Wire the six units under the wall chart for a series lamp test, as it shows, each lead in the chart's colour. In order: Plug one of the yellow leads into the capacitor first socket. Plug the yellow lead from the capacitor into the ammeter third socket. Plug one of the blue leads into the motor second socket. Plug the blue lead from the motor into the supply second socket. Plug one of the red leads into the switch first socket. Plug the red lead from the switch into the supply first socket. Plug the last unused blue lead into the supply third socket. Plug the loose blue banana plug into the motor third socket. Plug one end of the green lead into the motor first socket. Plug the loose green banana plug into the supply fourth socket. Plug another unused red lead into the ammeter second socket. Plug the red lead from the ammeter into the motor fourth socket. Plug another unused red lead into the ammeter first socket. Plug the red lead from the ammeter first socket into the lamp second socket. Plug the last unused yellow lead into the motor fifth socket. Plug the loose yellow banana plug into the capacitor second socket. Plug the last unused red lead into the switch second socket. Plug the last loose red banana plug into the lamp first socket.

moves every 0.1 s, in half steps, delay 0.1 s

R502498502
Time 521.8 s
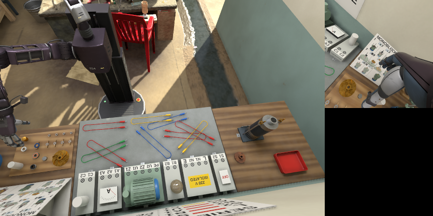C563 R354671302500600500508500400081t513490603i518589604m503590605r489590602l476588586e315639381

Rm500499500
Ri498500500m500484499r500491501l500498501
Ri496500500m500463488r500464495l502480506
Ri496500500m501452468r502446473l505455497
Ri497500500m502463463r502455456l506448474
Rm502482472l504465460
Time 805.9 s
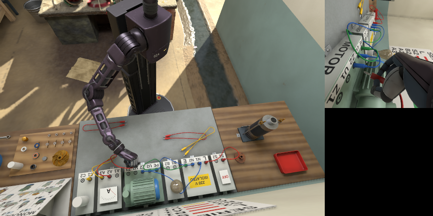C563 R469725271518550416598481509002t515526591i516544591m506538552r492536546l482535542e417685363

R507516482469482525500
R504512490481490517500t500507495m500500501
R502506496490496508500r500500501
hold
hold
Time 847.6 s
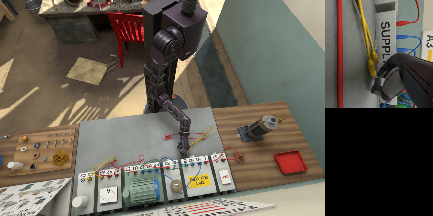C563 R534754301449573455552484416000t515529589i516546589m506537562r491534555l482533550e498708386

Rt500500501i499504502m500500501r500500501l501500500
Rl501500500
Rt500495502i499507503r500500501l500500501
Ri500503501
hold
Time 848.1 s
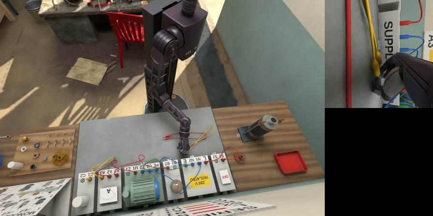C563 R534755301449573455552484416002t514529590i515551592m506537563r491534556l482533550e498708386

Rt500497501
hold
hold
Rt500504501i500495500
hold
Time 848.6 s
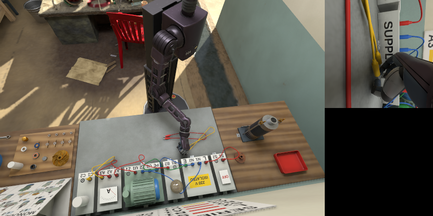C563 R534755301449573455552484416003t514528590i515551592m506537563r492534555l482533550e498708386

Rt501505500i501495499
Rt501504500i501494499
Rt501503500
Rt501500499i500498499m500500499
Rt502511492i502489492m500500498r500500498l500500499
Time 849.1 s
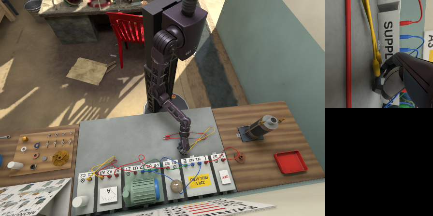C563 R534755301449573455552484416000t514532591i516545592m506537563r492534555l482533550e498708386

Rt504520484i504481483m500500497l501500498
Rt505524481i505479480r500500497
Rt504519487i504483486m500500497l501501498
Rt504516491i503486490r500500498l501500498
Rt503511494i502489494m500500497r500500498
R500500502i502490494r500500498l500500498
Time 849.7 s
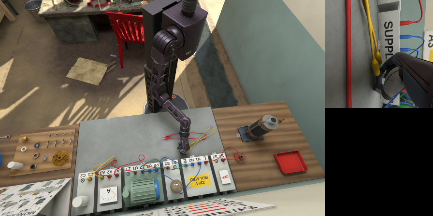C563 R534755301449573455552484416000t514534589i516543590m506537558r492534552l483533547e498708386

R498500506m500500497r500500498l500500498
R494500510
R491498518m500500498r500500498l500500498
R489498521m500500498r500501498
R491498518
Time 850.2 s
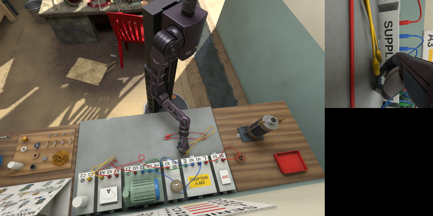C563 R533755303449573455552484416000t514534589i516543591m506537555r492533550l482533545e496708388

R493500514i502489494m500501498l500501499
Rt502512493i502489493r500501499
Rt502513492
Rt502514491i502488491r500501499l500501500
Rm500500501
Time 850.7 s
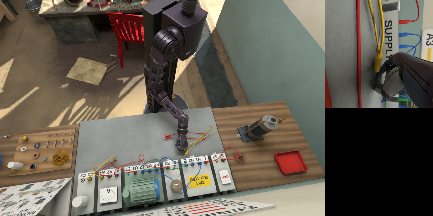C563 R531755305449573455552484416000t515534590i517542591m506538553r492535548l482534543e494708390

Rt502513493i502489493
Rt501509495i501493495m500499501r500500501l500500501
Rt500497499i499506499m500499504r500499503l501499503
Rt499485500i497517500m500498506r500499506l501498505
Rt499482502i497520501m499501506r500499506l500499503
Rt499484502m499500505
Rm500500504r500499502l500500501
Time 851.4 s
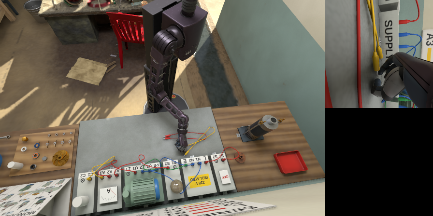C563 R531755305449573455552484416013t513522590i514558591m505537560r492534553l482533547e494708390

Rt501495500i500502500r500500502l501499503
Rt501496500m500500501
R500498502
R500496502t501497500
R502492500
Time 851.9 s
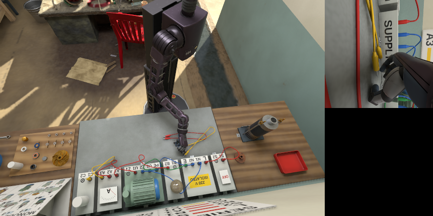C563 R531755305449573455552484416022t513515591i514563591m505537562r492534556l483532550e494708390

R502488500t500501500
R504480502502500502500
R510474506504500504500
R521470511510498506500t500501500
R531470517516498509500
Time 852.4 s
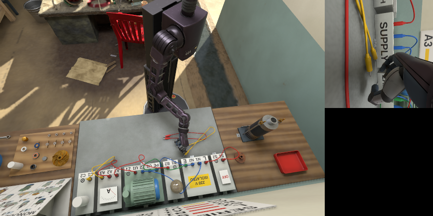C563 R533750306448574457553489416021t514516591i514563591m505537562r492534556l483532550e494708390

R533474517516500509500
R527482513512500509500
R514490507506500506500
hold
hold
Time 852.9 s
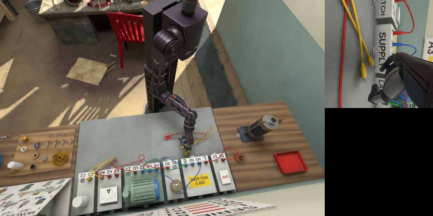C563 R538746309444574464553499416021t514516590i514563591m505537562r492534556l483532550e499708388

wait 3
R500500500
hold
hold
R504510500494512498500t500502500i500498500
R506522498488524495500t500505500i500495500
R510532496486530493500
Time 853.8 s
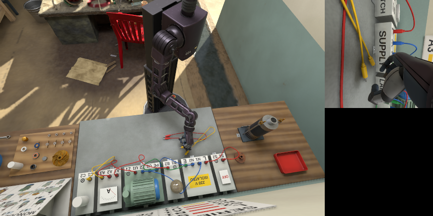C563 R538748309442574466546495411019t514518591i514561591m505537562r492534556l483532550e503708389

R510534496486528493500i501495500
R508530498490518496500i501495500
R504524502494510498500t501502500i501495500
R502516502t500497500i500495500
R502508502i500495500
